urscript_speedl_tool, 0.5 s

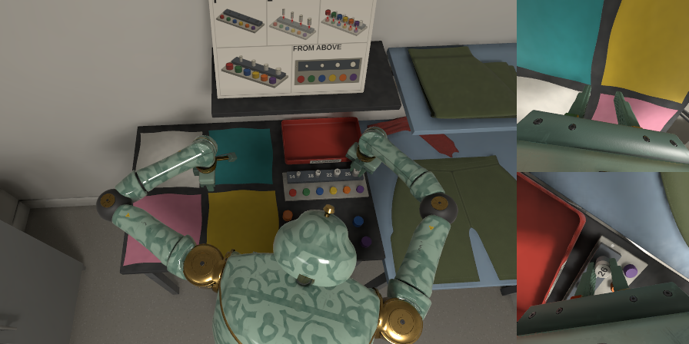R 369 1150 604, 1 100 1, 74 0 -67, 25. L -160 1100 534, 0 100 0, 5 0 -100, 43. Base. Camera 1197, 0 89 46, 100 0 0

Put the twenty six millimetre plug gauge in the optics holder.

speedl(in_tool([0.000, 0.000, 0.009, 0.00, 0.00, 0.00]), a=5) # right
rq_move(252) # right
speedl(in_tool([0.000, 0.000, 0.000, 0.00, 0.00, 0.00]), a=5) # left
rq_move(156) # left
set_base([0.000, 0.000, 0.000])
